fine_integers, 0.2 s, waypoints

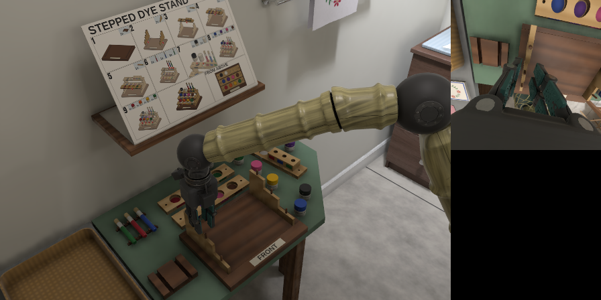R 772 -60 141, 1 2 -100, -44 -90 -2, 26. Base. Camera 315 522 976, 42 -65 -63, -86 -51 -4
77196,-6003,14099,-30411,7062,-139,2584,0,0,0

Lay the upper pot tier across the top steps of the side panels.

76751,-7304,15473,-29497,9736,-63,2584,-2,0,-4
